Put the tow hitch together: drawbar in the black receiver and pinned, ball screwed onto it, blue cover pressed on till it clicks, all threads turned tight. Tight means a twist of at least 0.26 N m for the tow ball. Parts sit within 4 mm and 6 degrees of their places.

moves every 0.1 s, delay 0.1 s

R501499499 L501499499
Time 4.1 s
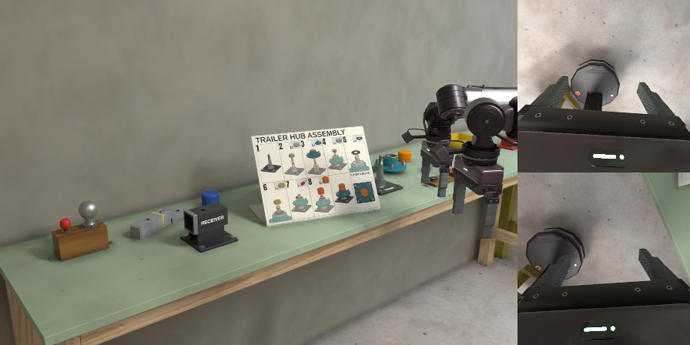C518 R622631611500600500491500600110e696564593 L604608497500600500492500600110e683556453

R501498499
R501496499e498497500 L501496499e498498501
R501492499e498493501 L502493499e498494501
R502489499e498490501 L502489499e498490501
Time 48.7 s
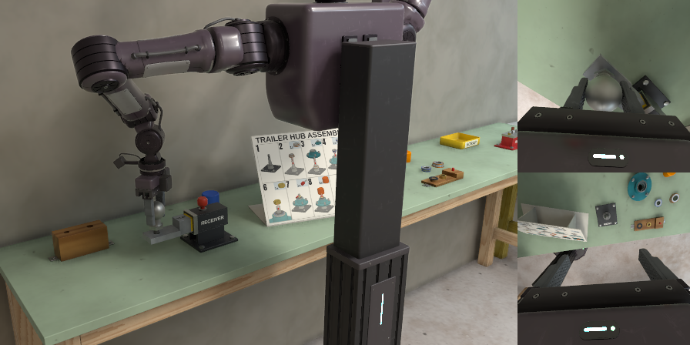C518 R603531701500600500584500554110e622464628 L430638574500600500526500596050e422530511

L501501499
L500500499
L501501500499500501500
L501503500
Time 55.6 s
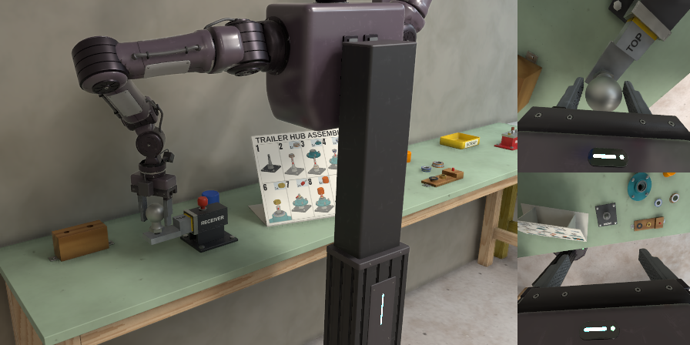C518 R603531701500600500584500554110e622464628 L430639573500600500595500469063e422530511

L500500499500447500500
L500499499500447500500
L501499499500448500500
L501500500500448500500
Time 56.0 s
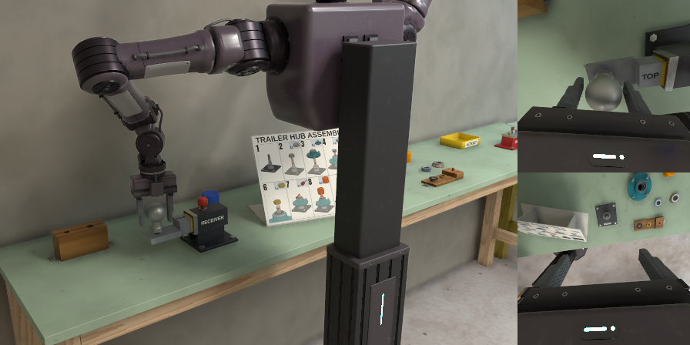C518 R603531701500600500584500554110e622464628 L430639573500600500588500547063e422530511

L500500499500447500500
L500499499500450500460e498498502
L501499499500467500460
L501499500501485500460
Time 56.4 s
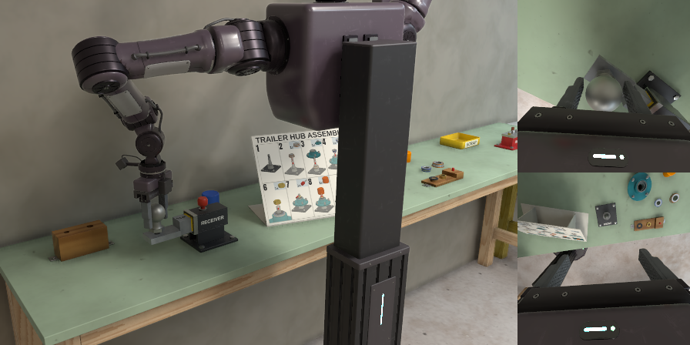C518 R603531701500600500584500554110e622464628 L430640573500600499539500592063e422530511

L501500499500495500500
hold
L500500500500500500460
L500500500500500500490
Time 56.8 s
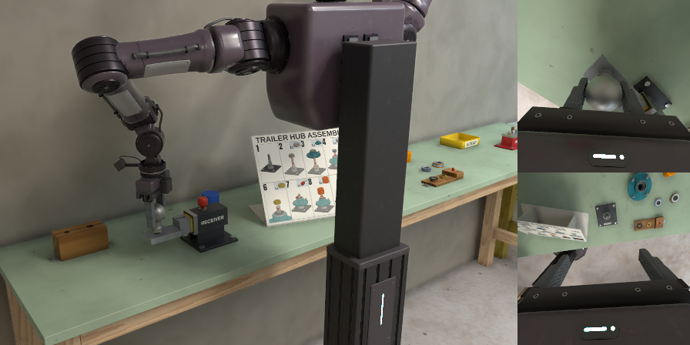C518 R603532701500600500584500554110e622464628 L431639573500600500525500597050e422530511

L500500499500500500490
L500500499500500500490
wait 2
L500500499500522500500
L500500499500545500500
L500500500500552500500
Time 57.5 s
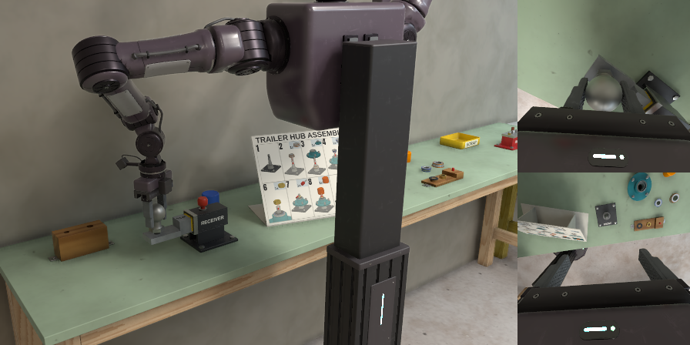C518 R603532701500600500584500554110e622464628 L430639573500600500547500588050e422530511

L500500500500552500500
L501500499500553500500
L501500499500553500500
L501500499499553500500
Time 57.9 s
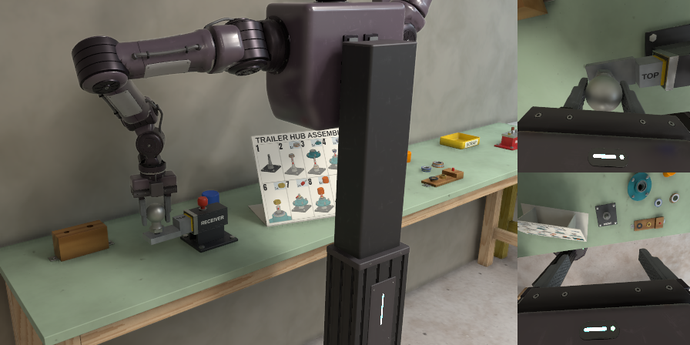C518 R603531701500600500584500554110e622464628 L430640573500600501593500537050e422530511

L501500499499553500500
L501500499499553500500
L501500499499552500500
L501500499499552500500
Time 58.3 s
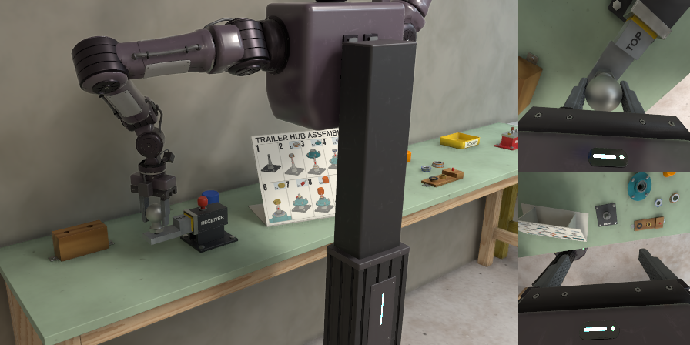C518 R603531701500600500584500554110e622464628 L430640573500600501591501458050e422530510

L501500499499553500500
L501500499499553500500e496499506
L501500499498553500500
L501500499498553500500
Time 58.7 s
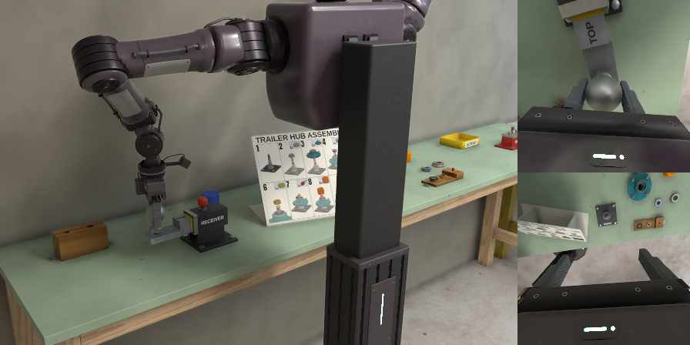C518 R603531701500600500584500554110e622464628 L430640573500600502523501403050e422530510

L501500498499553501500
L501500498499553501500
L501500499498553501500
L501500499498553501500
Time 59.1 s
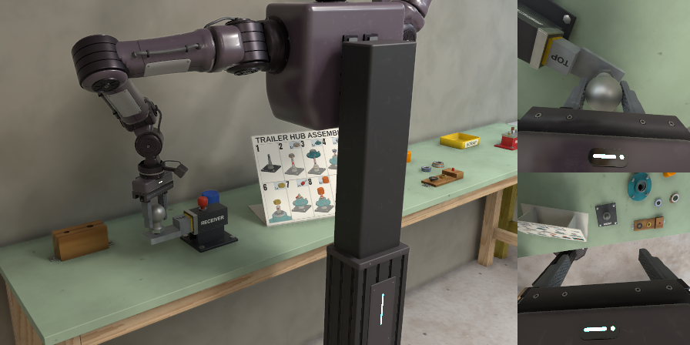C518 R603531701500600500584500554110e622464628 L430640573501600502454502411050e422529510

L501500499498553501500
L501500498498553502500
L500500498499553502500
L500500499499552502500
